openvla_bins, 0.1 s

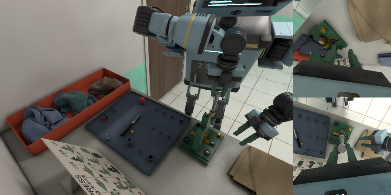R 281 -17 639, 5 77 64, 98 8 -17, 27. L 387 168 672, -53 68 51, 7 64 -77, 40. Base. Camera 701, -5 -77 -64

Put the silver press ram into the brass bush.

128 129 129 128 128 128 0 128 128 128 128 128 128 92 128 128 128
